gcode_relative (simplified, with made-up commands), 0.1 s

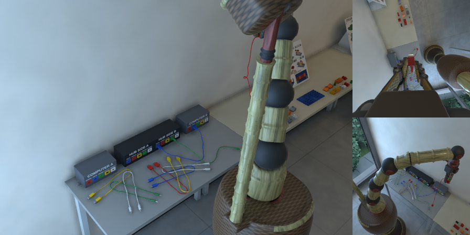R 521 -396 681, 0 -1 -100, -99 13 -1, 19. Base. Camera -592 879 1423, 65 -46 -61, -57 -82 3

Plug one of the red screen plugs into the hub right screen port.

G91 G1 X0.0 Y0.0 Z0.0 A0.0 B0.0 C0.0 S9.3
